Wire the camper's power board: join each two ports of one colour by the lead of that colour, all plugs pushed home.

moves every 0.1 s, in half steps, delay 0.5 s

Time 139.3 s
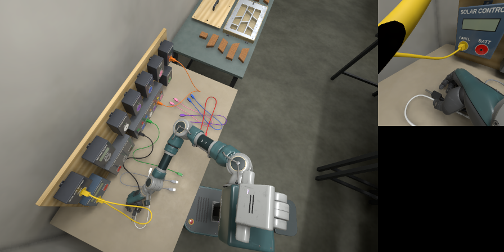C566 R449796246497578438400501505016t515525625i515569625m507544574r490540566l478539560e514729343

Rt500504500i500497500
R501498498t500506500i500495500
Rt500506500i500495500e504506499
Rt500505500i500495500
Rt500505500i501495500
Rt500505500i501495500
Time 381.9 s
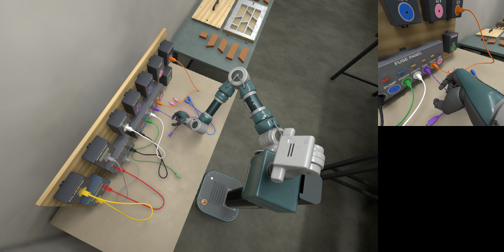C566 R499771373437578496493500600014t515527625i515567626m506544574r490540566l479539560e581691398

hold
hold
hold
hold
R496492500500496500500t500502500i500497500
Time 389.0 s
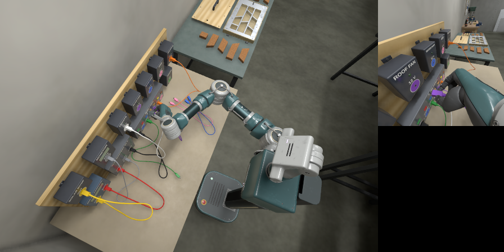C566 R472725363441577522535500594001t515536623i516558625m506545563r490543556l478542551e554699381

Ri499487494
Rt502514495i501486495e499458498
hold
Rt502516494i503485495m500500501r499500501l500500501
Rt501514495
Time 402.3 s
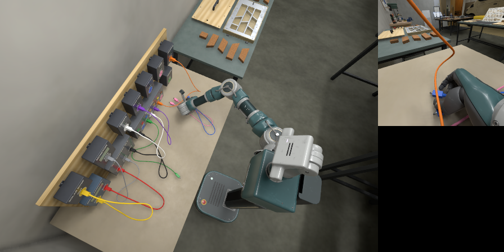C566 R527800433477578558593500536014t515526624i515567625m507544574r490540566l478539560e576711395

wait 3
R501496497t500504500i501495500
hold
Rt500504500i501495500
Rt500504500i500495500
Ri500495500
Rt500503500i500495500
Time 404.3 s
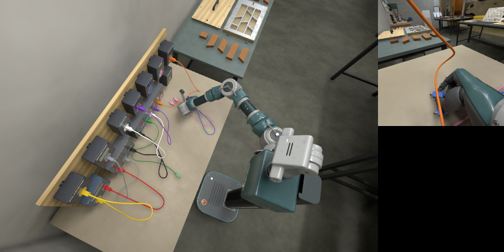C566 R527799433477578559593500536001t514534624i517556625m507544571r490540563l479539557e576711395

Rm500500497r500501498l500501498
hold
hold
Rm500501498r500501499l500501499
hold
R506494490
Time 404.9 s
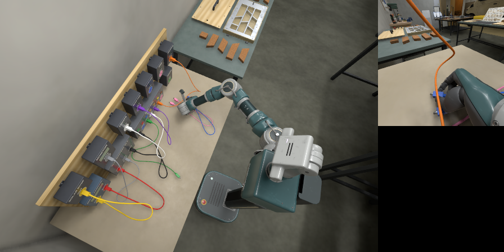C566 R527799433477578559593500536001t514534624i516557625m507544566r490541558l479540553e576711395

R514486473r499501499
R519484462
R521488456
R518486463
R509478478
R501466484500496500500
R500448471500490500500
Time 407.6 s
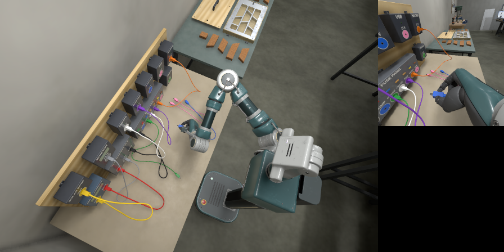C566 R510751355443578526542500591001t514535624i516557625m507545563r490542556l478542551e560678383

R433570532499502503500e484558494
R445576547499508503500e487564495
R453574554500514500500e487564491
R455568555500516500500e487558486
R455554549500514500500
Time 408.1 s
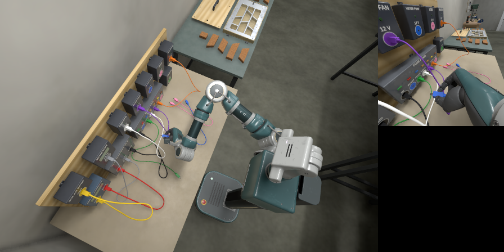C566 R487758344440578518529500596001t514535624i516557625m507545563r490542556l478542551e547681370

R457536539501508502500
R464522526501504502500
R477512516
R487504506e498520496
R495500503
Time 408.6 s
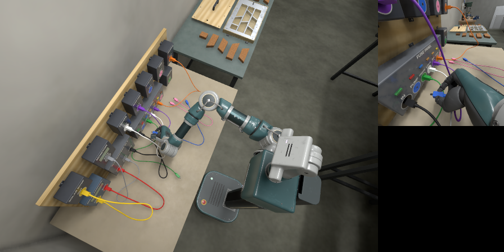C566 R473776355442578523537500593001t514535624i516557625m507545563r490542556l478542551e542696367

R500500500
hold
hold
hold
R493498499502514504500
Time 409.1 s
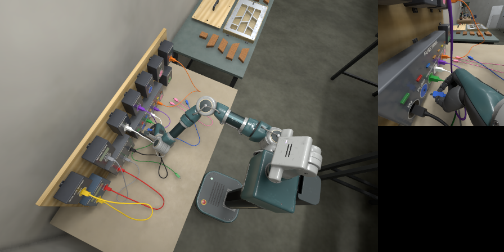C566 R464782362442578526541500591001t514535624i516557625m507545563r490542556l478542551e540703364

R487498500504528509500
R484498499503524507500
R487498502502514504500
R491496504
R493498503
R492498502
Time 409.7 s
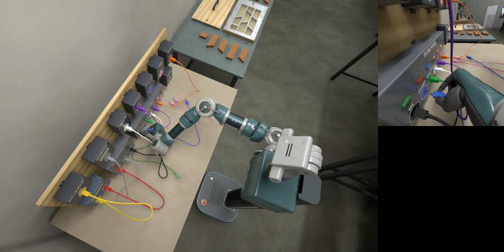C566 R464782363443577528544500590001t514535624i516557625m507545563r490542556l478542551e540704362

R491498500
R495498498
hold
Ri507466481r500501500
hold
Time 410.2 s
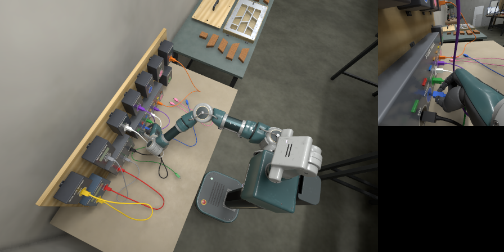C566 R460781364444574537555501583001t513535624i516557625m507545563r490542556l478542551e537707357

R498500496501500502500t507538480i509462477
R494500496501504502500t507541477i509459473
R488500494501506502500t508542476i510458472
R486500494501506502500
R484500494501504502500
hold
Rt508536479
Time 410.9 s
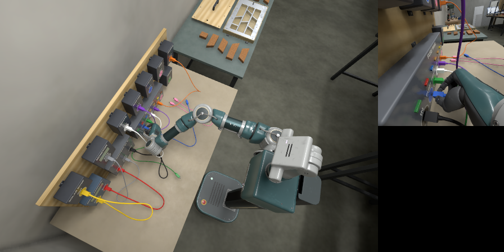C566 R459781364444574537555501583001t513535624i516557625m507545563r490543556l478542551e536708355

hold
R495498498
hold
R489500496
R484500494
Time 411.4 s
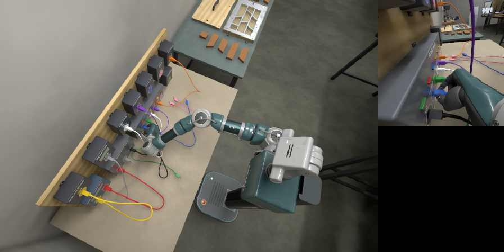C566 R456781364445573540559500581000t513542622i515563626m507545562r490543556l478542551e535710351

R480500492
R478500491
R478498491
R479498493t508526483i512444469
R481498493t508523485i513442468
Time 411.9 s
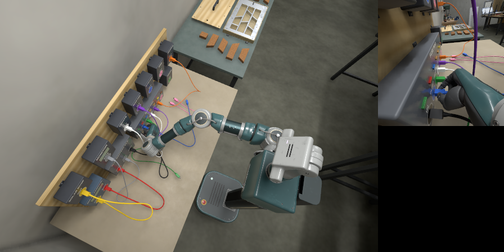C566 R456781364445573540559500580000t513544621i515565627m507545562r490543556l478542551e534711350

Rt508520487i513440467
Rt509521486i513441469
hold
Rt507516490i509452481
R497498499t502506497i502482497
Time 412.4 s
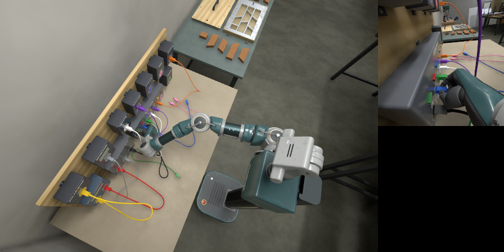C566 R453782363446574541560500580000t512552617i514572627m507545562r490543556l478542551e533713345

R507498501t500499500i500501500
R507500501t500499500
R506498499t500499500i500502500
R510488497t500498500i500501500
R516474492t500491502i500502499m500499502r500499501l500499501
R532456483500496500500t502482505i501498499m500499506r500500503
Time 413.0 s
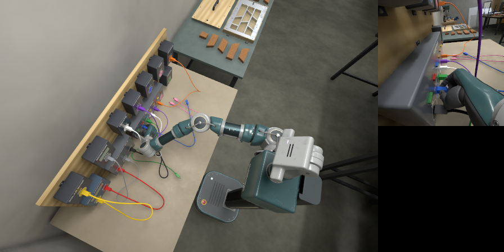C566 R453782363446574541560500580000t511552617i514572627m507545562r490543556l478542551e533713346

R547444473499490498500t503482505i501495498r500499504l501498505
R565446464497480495500t503487504i501493499m500500506r500497504l501499504
R578452454497474493500t502493502i501493499m499500506r500498506
R584454448497472493500m499500502l501499503
R583454447497472495500i500497500m500500502
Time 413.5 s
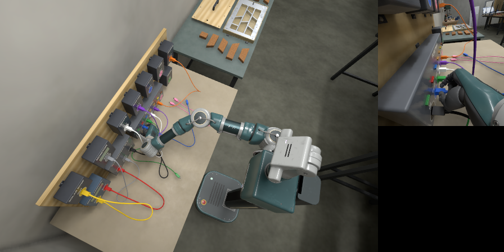C566 R456778362444573539558501581000t511545619i514576627m507544564r490542557l478541551e534709350

R580448450500476496500m500500502r500500502l501499502
R580442455500484496500t501499500l500500502
R586446476499498498500m500500502r500500501e525448519
R593458499500510500500e525442515
R594474525500522500500e527446514
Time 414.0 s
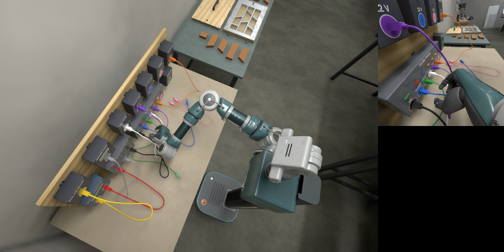C566 R475765351441577525540501592012t514528624i515568625m506544571r490540564l479539557e542694366

R590488543499532498500e531466523
R580506559501536497500e534496533
R568520572501540497500e535516541
R555532578499542498500e536526543
R545538580500540500500e538528542
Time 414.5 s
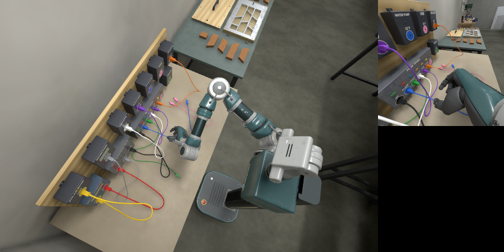C566 R498751345441577522536501593013t515527624i515567626m506543574r490540566l479539559e549680373

R537542582502540499500e536528538
R533544582502540499500
R528548582500538500500
R526554581500536500500
R519560580500536500500
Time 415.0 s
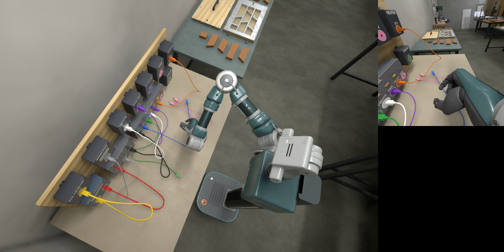C566 R517756365452578541566501575013t515527624i515567626m506543574r490540566l479539559e559678382

R511564577500534500500e513548514
R503566572500532500500e503550505
R499564563500528500500e493546499
R496554551500522500500
R496542538500516500500
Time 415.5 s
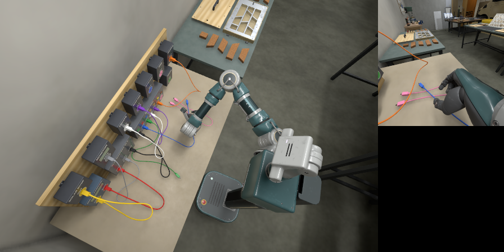C566 R525768386468578554587500550013t515527624i515567626m506543574r490540566l479539559e567687390

R498528523500510500500
R499514512500506500500
R500504504
hold
hold
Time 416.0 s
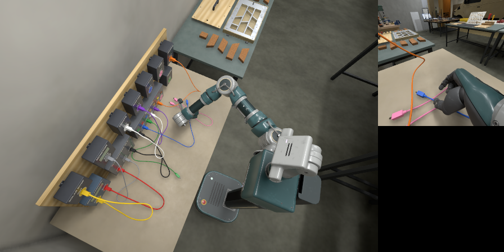C566 R526787407486578561598500522013t515527624i515567626m506543574r490540566l479539559e567699391

R499502507
R495506518503502501500
R493510532503504501500
R491514542500506500500
R493518546500506500500
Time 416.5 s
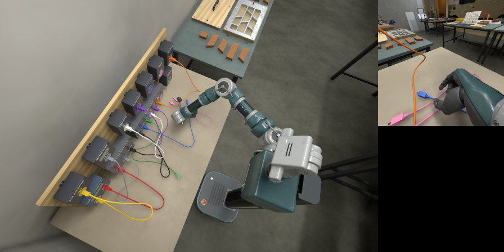C566 R526790409489578561598500518013t515527624i515567626m506543574r490540566l479539559e566703390

R493524541
R494526529500502500500e496534491
R496526520e498538492
R501520511e499530494
R502512504
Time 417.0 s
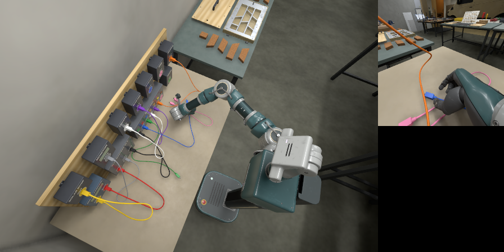C566 R524793418491578562599500515013t515527624i515567626m506543574r490540566l479539559e565705390

hold
R501500497
hold
Ri500499500
hold
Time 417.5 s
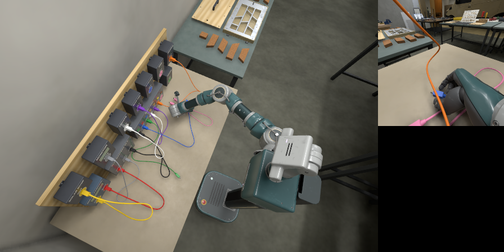C566 R523800425492578562599500513013t515527624i515567626m506543574r490540566l479539559e564713388

hold
R501498497
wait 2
R501496497t500501501i500496500
Rt500503501i500494500
Rt499504500
Rt500506500i501494500
Rt500506500i501494500
Rt500505500i501494500
Rt501506498i501493498
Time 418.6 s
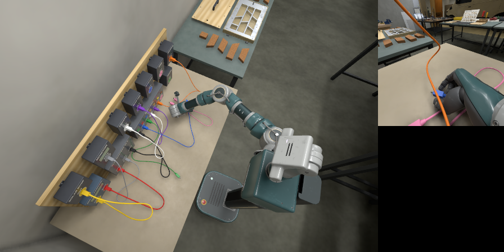C566 R523800425492578562599500513011t515528624i515565626m506543574r490540566l479539559e564713388

Rt502519493i503481492m500500497r500500498l500501498
Rt504531486i506470484r500500497l501500497
Rt504534483i507468481m500500497l501501497
Rt504535483i507467482m500500497r500500497l501501498
Rm500500497r500500497l501501498
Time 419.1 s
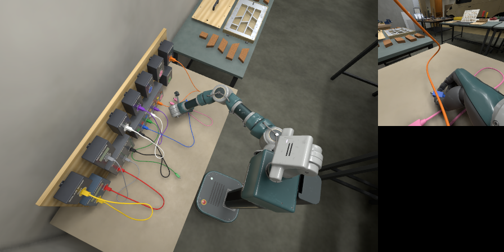C566 R523800425492578562599500513003t515533625i516559627m506543574r490540566l479539559e564713388

Rm500500497l500500498
R502496495i507466481m500500497r500500497l500500498
R503490479
R506484462m500500497r500501497l500501498
R509484454
